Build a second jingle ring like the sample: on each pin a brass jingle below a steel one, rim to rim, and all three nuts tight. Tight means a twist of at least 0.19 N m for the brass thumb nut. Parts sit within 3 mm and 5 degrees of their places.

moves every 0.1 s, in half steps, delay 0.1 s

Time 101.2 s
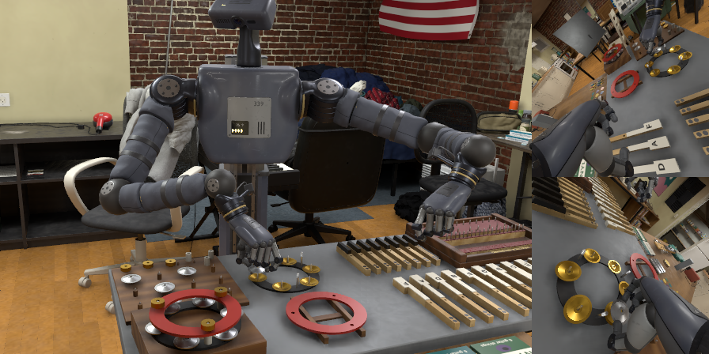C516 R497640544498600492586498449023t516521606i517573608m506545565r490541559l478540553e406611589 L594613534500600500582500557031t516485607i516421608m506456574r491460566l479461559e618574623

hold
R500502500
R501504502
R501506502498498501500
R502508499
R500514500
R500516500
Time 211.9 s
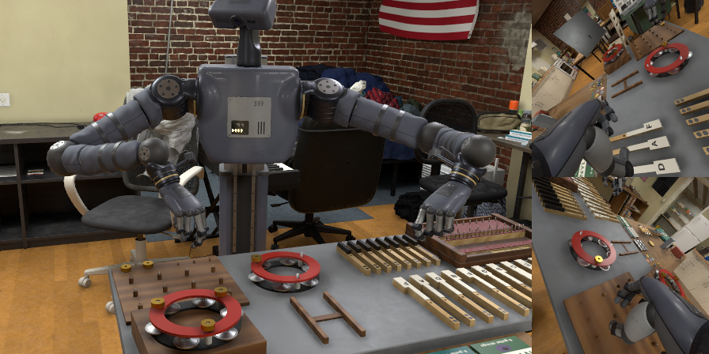C516 R454625553500600500575500434030t515525624i524569626m507569625r490540566l478539559e366589607 L594613534500600500582500557031t516485607i516421608m506456574r491460566l479461559e618574623

R416516501501534502500
R426522501501528502500
R445522499500522500500
R470520500500512500500
R487514501
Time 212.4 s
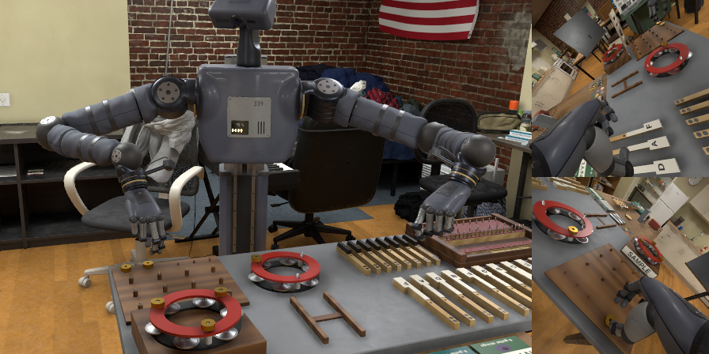C516 R433630553500600500553500415030t515525624i524569626m507569625r490540566l478539559e355576621 L594613534500600500582500557031t516485607i516421608m506456574r491460566l479461559e618574623

R496508500501502502500
R500502500
hold
hold
R500504500t500498500i500502500m500502500
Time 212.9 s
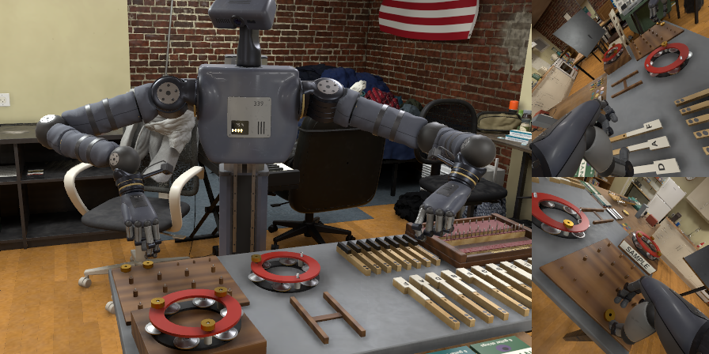C516 R431632553500600501551501414030t515525624i524569626m507569625r490540566l478539559e355576622 L594613534500600500582500557031t516485607i516421608m506456574r491460566l479461559e618574623

R500510500
R500518500497500499500
R501524502
R501526502
R500524500
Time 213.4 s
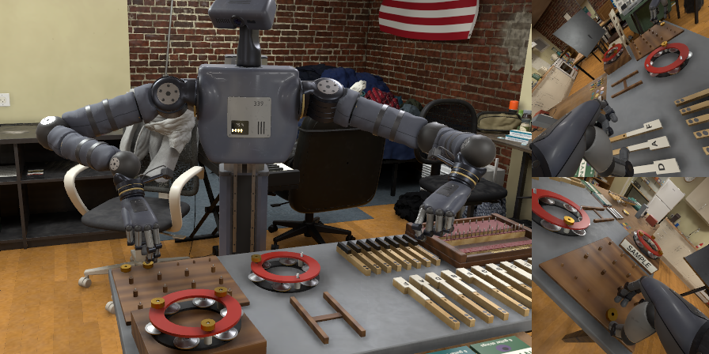C516 R432635553500600499551499414033t515523624i524571626m507571625r490540566l478539559e355577623 L594613534500600500582500557031t516485607i516421608m506456574r491460566l479461559e618574623

R500518500
R502512499500498500500
hold
R500500500
hold
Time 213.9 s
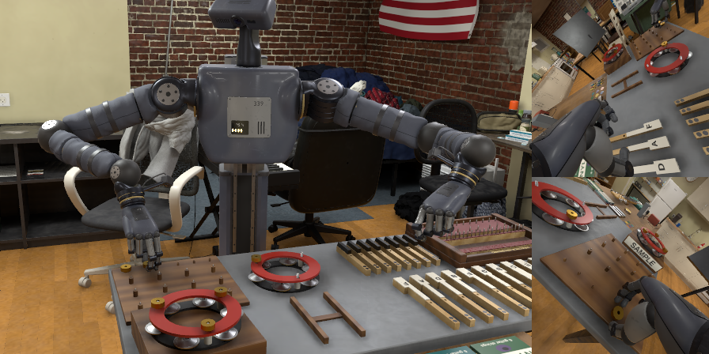C516 R432640553500600499552499415033t515523624i524571626m507571625r490540566l478539559e356580623 L594613534500600500582500557031t516485607i516421608m506456574r491460566l479461559e618574623

hold
Rt500504500i500495500m500496500
Rt500511500i500494500m500489500
R498500501i500494500m500495500
Rt500504500i500494500m500494500
Rt500500499i499498499m499498499
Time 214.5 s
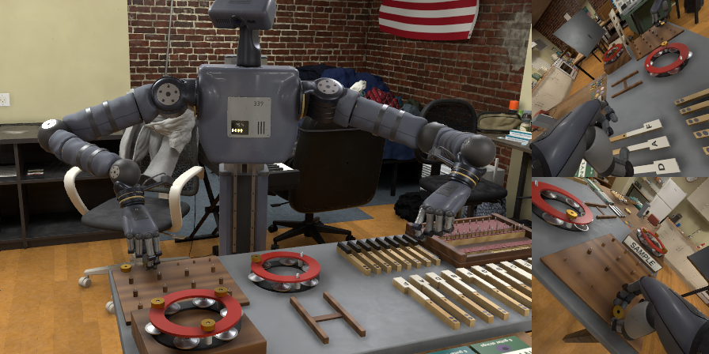C516 R431640553500600499552499415020t515530625i524565626m507565626r490540566l478539559e355579623 L594613534500600500582500557031t516485607i516421608m506456574r491460566l479461559e618574623

Rt501504498i499497499m499495498r500500499l501500499
Rt501509497i499497498m499495497r500500497l501500497
Rt500506499i500499500m500498499
Rt500506499i500498500m500497499r500500497
R500498500r500500497l500500498
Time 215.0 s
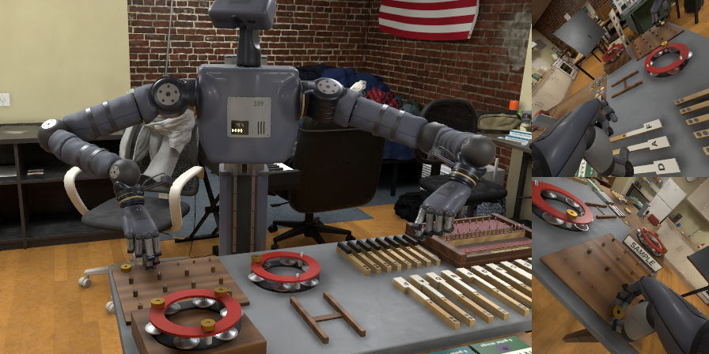C516 R431640553500600499552499415018t515530624i524564625m506563625r490540563l479540557e355579623 L594613534500600500582500557031t516485607i516421608m506456574r491460566l479461559e618574623

R500496500t500507498i499496499m500495499l500500498
R500492500r500500497l500501498
R500490500
Rt499507498r500501497l500501498
hold
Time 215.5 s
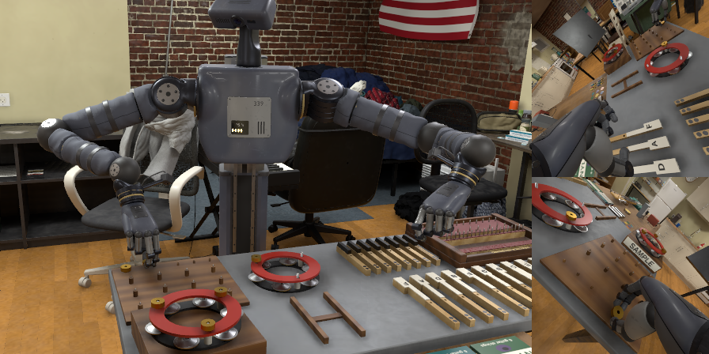C516 R431638553500600499552499415018t515530624i523563625m506563626r490540559l478541554e355579623 L594613534500600500582500557031t516485607i516421608m506456574r491460566l479461559e618574623

hold
R500486500i500497499r499501499l500501498
R502472499
R510456498
R522448495500502500500
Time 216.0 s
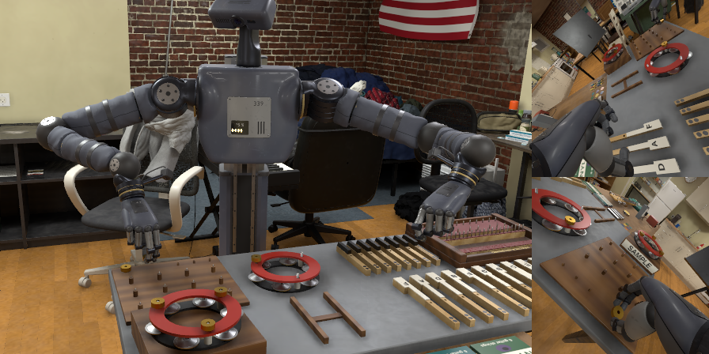C516 R432633553500600499552499415018t514530624i524563625m506563626r490542557l478542551e355577622 L594613534500600500582500557031t516485607i516421608m506456574r491460566l479461559e618574623

R548456491500504500500e523532458
R572470485
R589482480500504500500
R597490479500506500500r500501499
R602492479501506502500
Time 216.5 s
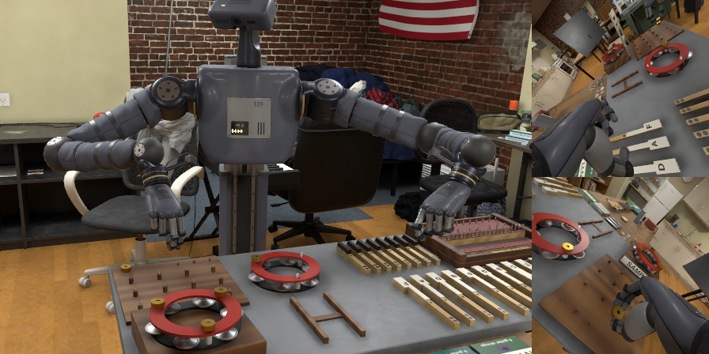C516 R452625549500600500548499413018t514530624i524563625m506563626r490542557l478542551e369593605 L594613534500600500582500557031t516485607i516421608m506456574r491460566l479461559e618574623

R602492479501504502500
R601494481500504500500
R601498481500506500500
R600502480498506501500
R600504480497504499500
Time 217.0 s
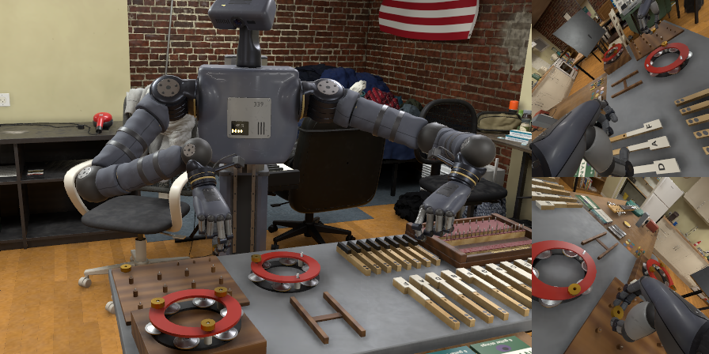C516 R477624544500600500544501410018t514530624i524563625m506563626r490543556l478542551e391603590 L594613534500600500582500557031t516485607i516421608m506456574r491460566l479461559e618574623

R600508480497504499500t500509498i499497499m500494498
R600510480496506500500t500510497i499496499m500494497
R600510480t500511497e595498473
R598510480497504499500e590492477
R590512482497506499500
